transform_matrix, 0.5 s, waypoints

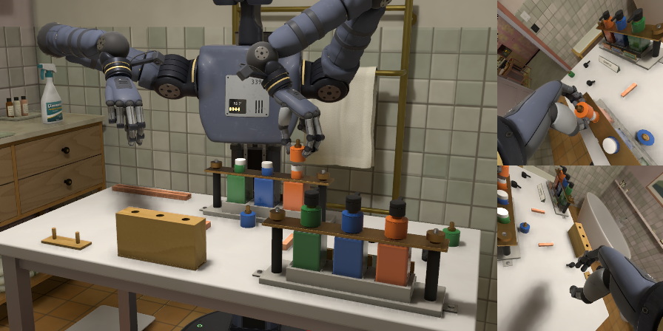R 471 -211 1042, 0 0 -100, 86 51 0, 39, tips 15 20 124, 24 73 125, 6 74 126, -10 41 66, -22 39 60. L 448 158 1021, 1 0 -100, -43 -90 -1, 27, tips 15 -26 124, 24 -69 125, 6 -68 124, -11 -43 56, -22 -42 51. Base. Camera 1655 211 1277, -96 -13 -24, -13 99 0
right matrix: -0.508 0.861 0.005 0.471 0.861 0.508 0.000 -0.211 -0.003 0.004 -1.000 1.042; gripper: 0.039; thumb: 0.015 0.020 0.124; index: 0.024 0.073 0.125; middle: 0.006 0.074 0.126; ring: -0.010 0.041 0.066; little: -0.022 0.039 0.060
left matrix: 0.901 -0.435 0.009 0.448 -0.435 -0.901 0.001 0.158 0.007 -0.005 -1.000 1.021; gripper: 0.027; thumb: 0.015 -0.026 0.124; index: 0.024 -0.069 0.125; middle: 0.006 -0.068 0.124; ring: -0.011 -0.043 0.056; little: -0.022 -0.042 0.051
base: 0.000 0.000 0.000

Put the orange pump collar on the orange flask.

right matrix: -0.508 0.861 0.005 0.471 0.861 0.508 0.000 -0.211 -0.002 0.004 -1.000 1.042; thumb: 0.014 0.019 0.124; ring: -0.010 0.040 0.066; little: -0.021 0.039 0.059
left matrix: 0.906 -0.424 0.022 0.446 -0.423 -0.906 -0.012 0.158 0.025 0.002 -1.000 1.015; gripper: 0.013; thumb: 0.016 -0.045 0.119; index: 0.023 -0.058 0.122; middle: 0.006 -0.059 0.121; ring: -0.011 -0.044 0.055
